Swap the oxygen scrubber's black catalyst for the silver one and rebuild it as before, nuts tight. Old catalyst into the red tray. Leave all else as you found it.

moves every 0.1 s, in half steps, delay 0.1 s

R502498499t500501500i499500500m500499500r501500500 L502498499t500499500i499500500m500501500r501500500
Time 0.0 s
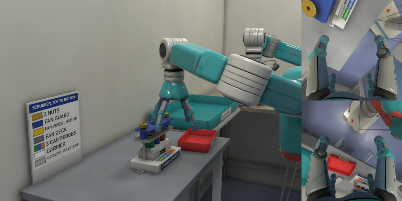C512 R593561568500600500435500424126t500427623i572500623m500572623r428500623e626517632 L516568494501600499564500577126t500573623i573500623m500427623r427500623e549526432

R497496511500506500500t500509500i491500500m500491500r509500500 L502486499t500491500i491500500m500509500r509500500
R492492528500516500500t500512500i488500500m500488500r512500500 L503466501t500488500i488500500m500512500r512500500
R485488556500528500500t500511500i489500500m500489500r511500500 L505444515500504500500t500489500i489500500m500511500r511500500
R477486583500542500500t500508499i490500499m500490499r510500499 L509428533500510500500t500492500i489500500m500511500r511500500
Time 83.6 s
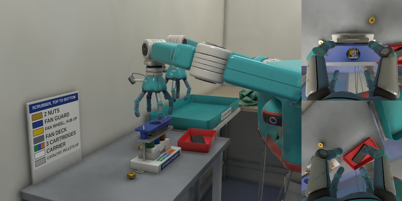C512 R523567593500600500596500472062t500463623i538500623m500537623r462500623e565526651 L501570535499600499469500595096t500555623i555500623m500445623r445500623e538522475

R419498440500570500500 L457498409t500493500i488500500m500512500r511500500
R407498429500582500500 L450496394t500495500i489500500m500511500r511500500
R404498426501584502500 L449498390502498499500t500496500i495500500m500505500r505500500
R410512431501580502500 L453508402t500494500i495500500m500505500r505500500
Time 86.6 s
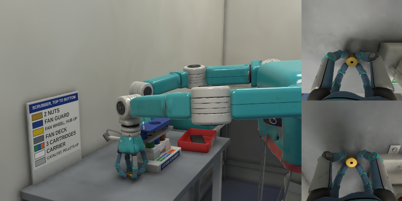C512 R490609569500600500531500405034t500476623i523500623m500523623r477500623e546548614 L484610501500600500468500595028t500521623i521500624m500480624r477500623e536544451

Rt500504500i495500500m500495500r505500500 Lt500495500i494500500m500506500r505500500
Rt500504501i495500500m500495500r506500500 Lt500500499i499500499m500501499r505500500
Rt500504501i494500500m500495500r503500500 L503496501t500494497i491500496m500510495r507500497
Rt500504500i499500499m500500499r501500499 L502482499t500485492i478500487m500523487r520500489
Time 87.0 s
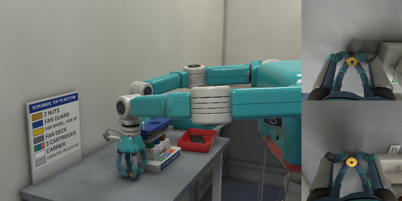C512 R490609569500600500531500405025t500480623i519500624m500518623r482500624e546548614 L484610501500600500468500595023t500518624i517500624m500482625r481500624e536544451

R502496499t500505497i491500495m500492496r510500495 L502462499t500477486i468500478m500533477r530500479
R503482501t500513492i478500487m500478488r523500487 L502434499500496500500t500478487i470500479m500531479r528500481
R502460499t500521487i468500478m500468479r533500478e501474504 L504412501500488500500t500478487i469500479m500531478r528500481
R502430499500496500500t500522486i466500476m500467476r534500475e501456502 L503394501500464500500t500476485i467500475m500534475r531500478
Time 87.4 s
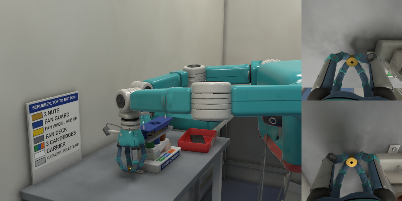C512 R490608569500600500531500405021t500482623i517500623m500517623r483500623e546548614 L484603501500600500467500594019t500517623i516500623m500484623r483500622e536540450

R502406499500486500500 L504386501500440500500
R503388501500458500500m500468477r533500476 L504384501500428500500i467500476
R503380501500434500500 L506390504500424500500
R506384498500422500500 L513414521500420500500
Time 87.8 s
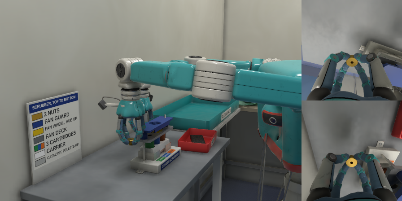C512 R490590569500600500544500410019t500483622i516500623m500516622r484500623e546537615 L484580501500600500434500575019t500516623i516500623m500484623r483500622e537528451

R513394494500420500500 L524442542500416500500e505460534
R534424482500420500500 L533472561499412498500
R558454471500418500500e510472518 L536488570502414499500
R578478462500418500500 L532496559502432499500
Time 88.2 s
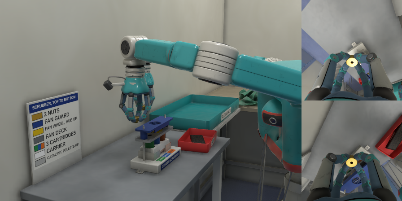C512 R493569567500600500587500450019t500483622i516500623m500516622r484500623e547527613 L488567509500600500402500522019t500516623i516500623m500484623r483500622e539519457

R585490457500420500500 L524496541500452500500
R570498464500438500500 L513498521500476500500
R547498476500460500500
R523498488500480500500
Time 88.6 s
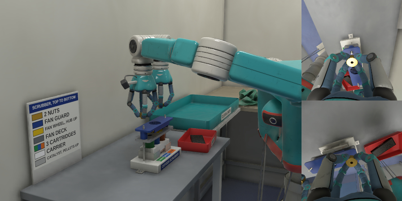C512 R509566559500600500600500504019t500483622i516500623m500516622r484500623e548526618 L493567519500600500401500485019t500516623i516500623m500484623r483500622e539518463

R509498495 L502496499500500500500
hold
R502496499
R502498499 L502498499
R502510499 L504510499
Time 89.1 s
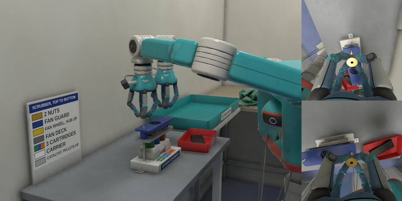C512 R512566557500600500599500513019t500483622i516500623m500516622r484500623e548526618 L493567519501600500401501485019t500516623i516500623m500484623r483500622e539518463

R503522501 L503524497501500502500
R501526502 L503528497
R500522500 L502524499
R502516499 L503516501
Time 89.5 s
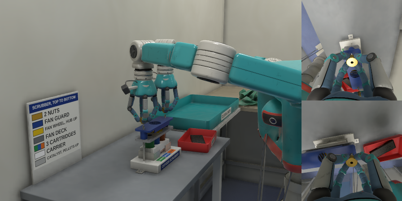C512 R512571557500600500599500513019t500483622i516500623m500516622r484500623e548528619 L493572518500600500401500485019t500516623i516500623m500484623r483500622e538520461

R504510499 L502512499500502500500
R502504499500510500500 L502506499500512500500
R502500499500526500500 L502500499500526500500
R502498499500554500500e503490503 L502498499500554500500
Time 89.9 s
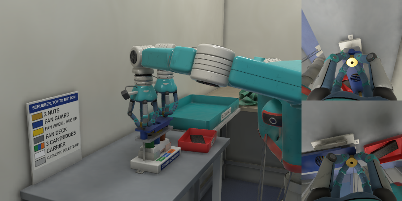C512 R512574557500600500599500510019t500483622i516500623m500516622r484500623e548530619 L493575518500600500401500488019t500516623i515500623m500484623r483500622e538522461

R502498499500580500500 L502498499500578500500
R502498499500590500500 L502498499501590502500
R502498499500584500500 L502498499499584503500
R502498499500554500500 L502498499498554501500
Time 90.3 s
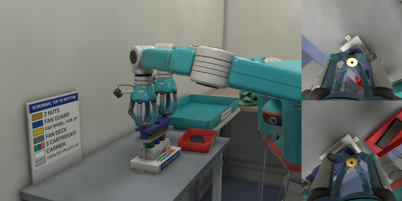C512 R512574557500600500592500460019t500483622i516500623m500516622r484500623e548528619 L493575518500600501408500538019t500517623i515500623m500484623r483500622e537523461

hold
Ri467501477r533501476
hold
Rt500517491i474501484m500474484r527501484 Lt500482490i474500483m501527483r525500485
Rt500506498i490500496m500490496r510500496 Lt500494497i490500496m500510496r509500496
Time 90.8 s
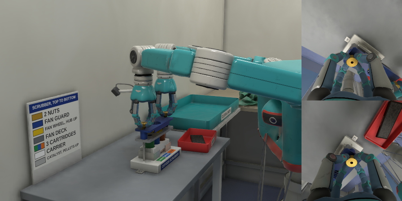C512 R512574557500600499580499439020t500483622i517500623m500516623r483500623e548528619 L493575518500600500419500559020t500517623i516500623m500484623r482500623e537523461

Rt500499500i501500500m500501500r499500500 Lt500501500i501500500m500499500r499500500
Rt500498500i502500500m500502500r498500500 Lt500502500i502500500m500498500r498500500
R496500499t500497499i503500499m500503499r497500499 L496498499t500503500i503500500m500497500r497500500
R464500493t500496499i503500499m500504499r497500499 L464498493t500504500i503500500m500496500r497500500
R439498486t500488501i514500500m500514500r487500500 L439496486t500512500i513500500m500486499r488500500
R467496483i510500498m500512499 L468498481i513500500m500488498r488500499
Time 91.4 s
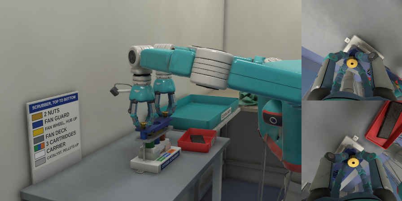C512 R509574557501600500580499440030t500479622i525500624m500523623r480500623e548529617 L491575518500600500419500559031t500521623i519500623m500477625r476500624e537524463

R523498480t500492501i508500499 L523500480
R556494467i503500500m500503500e503490503 L557494469m500496500r497500500
R561494455 L562494457m500501500
R541494482i494500500 L539496483r506500499
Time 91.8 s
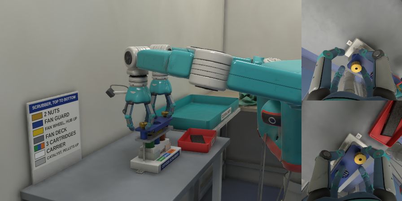C512 R509574553500600499580499440051t500469623i538500623m500534623r469500623e547528613 L491575514500600500419500559052t500531623i531500623m500466623r462500623e537524457

R525498532 L523500532r504500500
R532500559m500499500 L535496560r502500500
R548500556 L548494558
R520494535 L519494538
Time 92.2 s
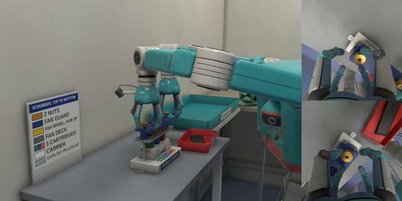C512 R516574555500600499580500440054t500465624i532500623m500532623r468500623e548528620 L497575517500600500419500558054t500536624i532500623m500468623r468500623e538523456

R472496524 L470496525
R445500533 L445502531
R444500546 L445498545
R462500519r506500499 L466496518i495500499
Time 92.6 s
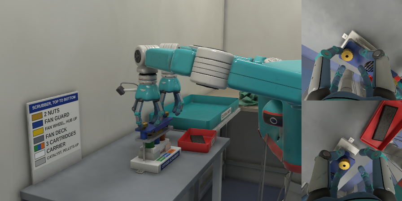C512 R514574561500600499580499440050t500468623i532500623m500532623r463500624e550529625 L495575523500600500419500558050t500532623i536500624m500468623r468500623e537524465

R477496470 L479494467
R470496440r501500500 L470498440i499500500
R456496443 L455500441501500502500
R486500465m500494499e494490462 L486502463m500506499
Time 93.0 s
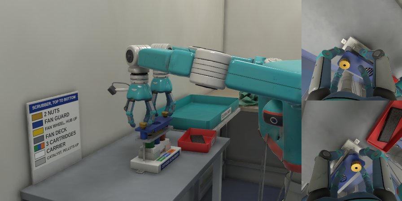C512 R507574559500600499580499440055t500468623i532500623m500537624r469500623e548529618 L489574521500600500419500559055t500532623i531500623m500463624r468500623e537525468

R534498476m500497500e501490497 L534496474
R559492468m500499500 L559492468m500501500
R558494453i497500499 L557496456e510484427
R538496481i494500499 L537498484r506500499
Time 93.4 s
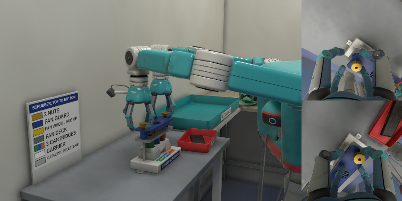C512 R510574553500600500580500440050t500468623i537500624m500531623r468500623e547528613 L491575514500600500419499559050t500532623i532500623m500468623r463500624e537524457

R525500532i497500499 L525498532
R535500560i499500500 L536498560r501500500
R548498556 L548496558
R520494535t500504499 L518496536
